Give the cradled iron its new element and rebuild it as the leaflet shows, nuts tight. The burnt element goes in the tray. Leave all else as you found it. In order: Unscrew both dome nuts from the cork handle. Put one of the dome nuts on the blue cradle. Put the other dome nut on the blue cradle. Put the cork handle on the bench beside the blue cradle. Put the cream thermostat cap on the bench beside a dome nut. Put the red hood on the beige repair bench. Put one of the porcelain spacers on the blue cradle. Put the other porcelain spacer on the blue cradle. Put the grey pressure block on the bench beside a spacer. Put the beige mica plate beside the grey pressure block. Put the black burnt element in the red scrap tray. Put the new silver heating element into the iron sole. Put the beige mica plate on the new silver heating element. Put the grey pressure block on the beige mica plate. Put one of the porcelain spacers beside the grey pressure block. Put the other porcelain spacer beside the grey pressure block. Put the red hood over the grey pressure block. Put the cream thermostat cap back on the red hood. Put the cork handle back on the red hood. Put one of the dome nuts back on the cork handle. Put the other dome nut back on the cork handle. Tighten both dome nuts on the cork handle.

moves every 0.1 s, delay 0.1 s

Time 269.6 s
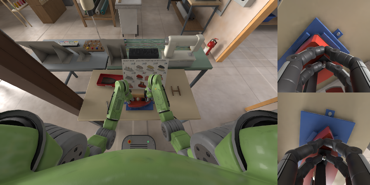C560 R520689341489599498517500401000t518494646i518507646m482511647r482489647e545635267 L479689337510599507438500579000t518506645i518496645m482491646r482511646e455644260 E500560

R499501492500543500500 L498500510501560501500t500501499i500501499m500506498r500495498
R498501492499543500500 L500500510501560500500t500501500i500500499r500496499
R497501492499542500500 L502500509500560500500m500506498
R496501493499541500500 L504500509500559500500i500501500
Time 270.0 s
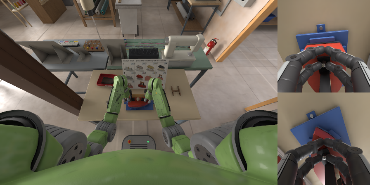C560 R520689338490599505455500411000t518494646i518507646m482512647r482489647e546638261 L478689341512599497522500598000t518508645i518495645m482490647r482512646e456640269 E500560

R496501495500532500500 L505500506501547500500t500494497i500509496m500514494r500487495
R497501496500521500500 L504500503501532500500t500488494i500517491m500523489r500479490
R498501497499511500500t500500499i500500499m500497498r500503498 L502500501501517500500t500493496i500510494m500517492r500485493
Rt500495500i500505500m500501499r500499499 Lt500503500i500496500m500504498r500496498
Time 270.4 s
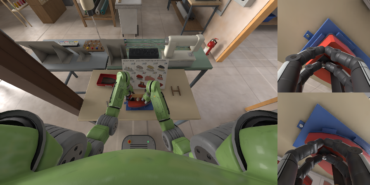C560 R519689336493599510419500441000t518494646i518507646m482512647r482489647e546640258 L480689343507599490579500561000t518507645i518496645m482490646r482511646e458636275 E500560

R500500499t500491501i500508501m500504500r500496500 Lt500510501i500487502m500496500r500504500
R501499500500494500500r500495500 L500499499500495500500t500511501i500487502m500494500r500505500
R503498502500474500500m500504501r500495501 L497498496500474500500t500507501i500490502r500505500
R505498505500453499500 L495498493500452500500i500496501m500496500r500503500
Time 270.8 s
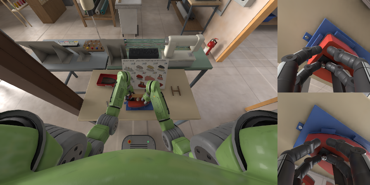C560 R519689336493599509419499441011t518486647i518513647m482514646r482487646e546640258 L480689344507599490581500559013t518515646i518486646m482487646r482513646e458636275 E500560

R505498508500442500500i500501500m500501500r500499500 L495499490500442500500m500499500r500501500
R503498509501439500500 L496499489500440500500t500499500i500501500
R501499509501439500500 L498500489500439500500m500501500
R499500509500439500500 L501500489500439500500
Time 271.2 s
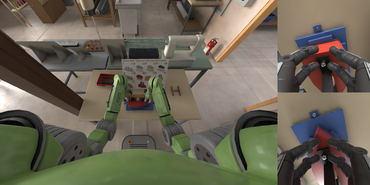C560 R520688339489599501483499401014t518485647i518515647m482516647r482484646e545637264 L478688340512599498516500599019t518517646i518483647m482484646r482516646e456640267 E500560

R497499508500439500500 L504500490499440500500
R495499508501442500500 L506500491499442500500t500499500i500501500
R495500506501454500500 L505501493500453500500
R496502502500468500500 L504502495500468500500
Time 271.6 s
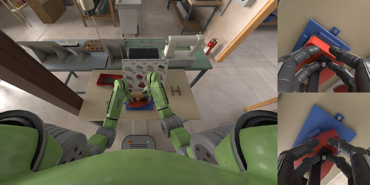C560 R519688343492599492566499425015t518485647i518515647m482516647r482484646e543631273 L479688337509599508434500575017t518517646i518484646m482484646r482516646e455644259 E500560

R498501500500484500500 L502501497500484500500
hold
L500500500500499500500
Rr500500501 L500500500
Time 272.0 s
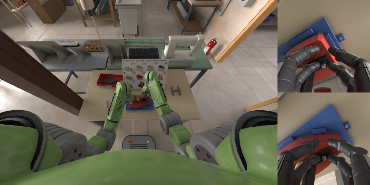C560 R518689344495599490585499447015t518485647i518515647m482516646r482484646e542629275 L480689336506599510415500553016t518516646i518484646m482485646r482516646e455645258 E500560

Lt500500501m500499501
Rt500503500i500497500m500498501r500502501 Lt500499500i500502500m500502500r500498500
R500501499500499500500t500506500i500494500m500495500r500505500 Lt500496500i500505500m500504500r500496500
Rr500505500 Lt500495500
R501501498t500506500i500494500m500494500r500506500 Li500505500m500505500r500496500
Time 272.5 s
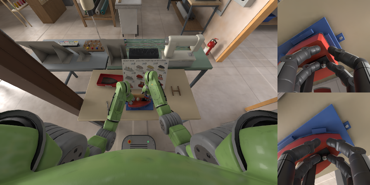C560 R518689344495599490585499448007t518489647i518512647m482514647r482486647e542629276 L480689336506599510415500552010t518514646i518487647m482485646r482514646e455645258 E500560

Rt500506500i500494500m500499500r500506500 Lt500496500i500505500m500505500r500496500
Rt500505500i500495500r500507500 Lt500495500i500505500m500505500r500501500
Rr500504499 Li500505500m500506500r500501500
Rt500504498i500494497m500492497r500507497 Lt500496500i500504500m500501500
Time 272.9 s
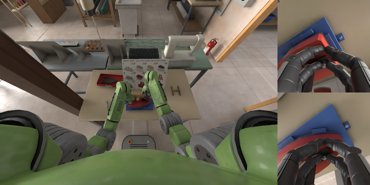C560 R518688344494599490585500448000t518494647i518507648m482513648r482489648e542629276 L480689336506599510415500552000t518508646i518493647m482488647r482513647e455645258 E500560

R501502498500504500500m500491497 L499501500500504500500t500497498i500506497m500507497r500492497
R504501495500525500500t500505497i500493496m500490497r500508497 L497501503500525500500t500487493i500520489m500521489r500477490
R506501492500547500500t500505498i500493497 L494501506500547501500t500492496i500513493m500514494r500485494
R506501490500558499500 L495500507500557501500t500499499i500503498m500505498r500496498
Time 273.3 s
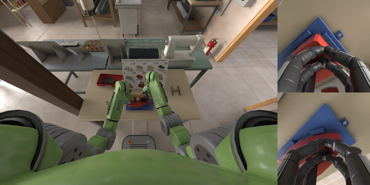C560 R519689343492599492570500429000t518495647i518507647m482511647r482489647e542630274 L479689337509599508430500572000t518506646i518495646m482490646r482511646e455645258 E500560

R504501489500561499500 L496500508500560500500i500502499r500496499
R502501489500561500500t500504498 L498500509500560500500t500499499
R500501489500562500500i500494497 L500500510500561500500
R497501489499561500500t500503498 L503500509500560500500
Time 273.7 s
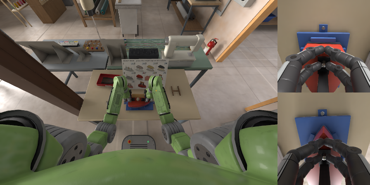C560 R521689339489599501489500401000t518495647i518507647m482511647r482489647e545636265 L478689341512599498511500599000t518507646i518494646m482489646r482512646e455641266 E500560

R495501490499559500500 L504500508501558500500
R495501492500548500500 L505500506501547500500
R496501495500534500500i500495498m500492497 L504500504501533500500
R498501497499517500500t500500499i500499499m500495498r500505498 L502500501501517500500t500501500i500500499m500504499r500498499
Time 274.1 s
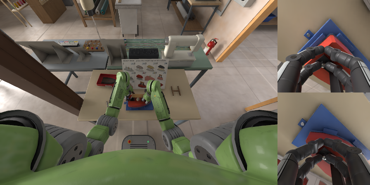C560 R519689336493599509423500436000t518494646i518506646m482511647r482489647e546640258 L480689344508599490576500564000t518507646i518494646m482488646r482511646e457636274 E500560

Rt500493500i500506500m500500499r500499499 Lt500505500i500494500m500499500r500502500
Rt500490500i500510500m500504499r500496499 Lt500507500i500491500m500496500r500504500
R500500500500496500500m500504500r500495500 L499499499500495500500t500506501i500491501r500504500
R503499502500475500500m500504500r500495500 L497498496500474500500m500496501r500504501
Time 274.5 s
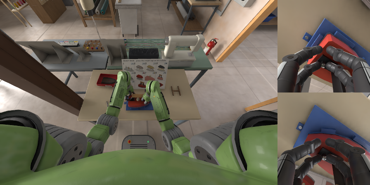C560 R519689336493599509418500442010t518486646i518513646m482513646r482488646e546640258 L480689344507599490582500557009t518513646i518488646m482487646r482513646e458635275 E500560

R505498505500453500500m500504500e500490510 L495498493500452500500m500498500
R505498507500442500500 L495498490500442500500r500501500
R503498508501440500500m500500501r500500501 L497499489500441500500
R501498510501439500500t500501500i500499500m500499500r500501500 L498500489500440500500r500499500
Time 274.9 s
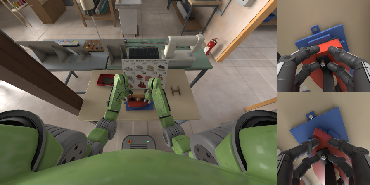C560 R520688338489599502473499404017t518484646i518517647m482517646r482483646e546637261 L478688341511599497527500596015t518515647i518484646m482484646r482516647e456639270 E500560

R499499509500439500500r500501500 L501500489500439500500
R497499509500440500500m500499500 L503500490500439500500
R495500508501442500500 L505500491500442500500
R495501505501453500500 L505501493499453500500
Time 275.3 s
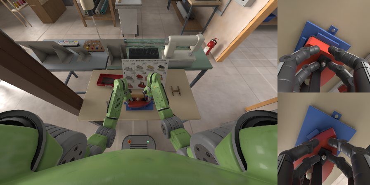C560 R520688342491599493558499418015t518485646i518516647m482516647r482484647e544632271 L479688337510599507442500581015t518515647i518484646m482484646r482515647e455643261 E500560

R496501502500468500500 L504502495499468500500
R498501500500484500500 L503501497500483500500
R500501500501495501500
Lm500501500
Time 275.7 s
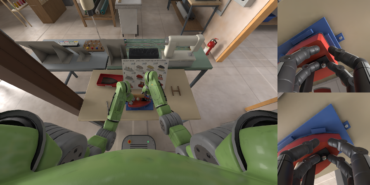C560 R518689343495599490585499447015t518485646i518516647m482515647r482484646e542629275 L480689336506599510415500552015t518515647i518484646m482484646r482515647e455645258 E500560

hold
Rt500502500i500497500m500497500r500502500 Lt500497500i500503500m500502500r500497500
Rt500504500i500495500m500495500r500505500 Lt500494500i500505500m500504500r500494500
Rt500504500i500495500 Lm500504500
Rt500504500i500495500m500494500r500505500 L500501500t500494500i500505500m500505500r500494500
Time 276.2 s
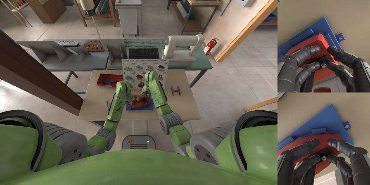C560 R518689344494599491585500448011t518487646i518513647m482515647r482485647e542629275 L480689336506599510415500552010t518512647i518486647m482485647r482515647e455645258 E500560

Rt500504500i500495500m500499500r500506500 Lt500494500i500505500m500506500r500493499
Rt500504500i500495500r500506499 Li500505500m500506500r500499499
Rt500504500i500495500r500507499 Li500505500m500501499
Rt500504500r500507499 Lt500495497i500506497m500508496r500491496
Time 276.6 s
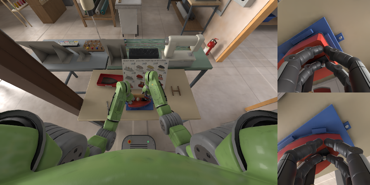C560 R518689344494599491585500448000t518492646i518508647m482513647r482488647e542629276 L480689336506599510415500552000t518506647i518491647m482487648r482512648e455645258 E500560

R501501497500504499500t500507497i500489495m500487495r500513495 L499501500500504500500t500492496i500510495m500512495r500486495
R504501495500525499500t500510494i500483491m500481492r500518491 L497501503500525500500t500496498i500504497m500506498r500492498
R506502492500548500500t500502498i500494497m500492497r500507497 L495500505500547500500i500504498
R506501490500559500500t500501499i500496498m500494498r500505498 L495500507500558500500
